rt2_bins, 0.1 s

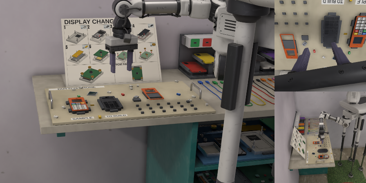R 696 43 148, 0 0 -100, 25 97 0, 56. Base. Camera -525 1119 633, 68 -65 -33, -68 -73 3

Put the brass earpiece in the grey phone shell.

0 134 142 108 128 128 118 207 128 128 128
